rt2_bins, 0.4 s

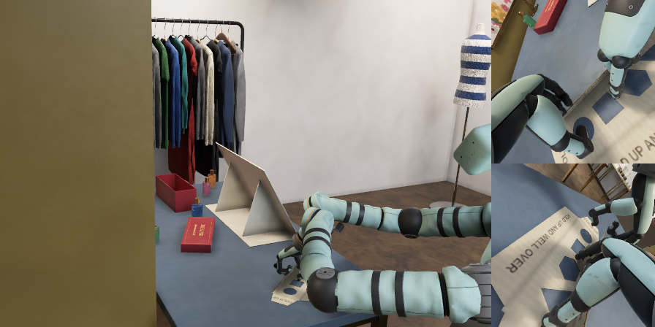R 626 -44 8, 1 0 -100, -9 100 0, 63, tips 12 -13 102, 13 89 104, 5 37 62. L 621 60 32, -14 -2 -99, -99 -9 14, 21, tips 13 -13 90, 15 -57 88, 5 -37 63. Base. Camera 39 1166 707, 54 -80 -27, -82 -57 3

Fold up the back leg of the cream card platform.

0 128 128 128 128 128 128 104 129 127 128 127 128 128 128 128 128 124 128 126 128 128 128 174 128 128 128 127 122 131 128 128 128 128 128 128
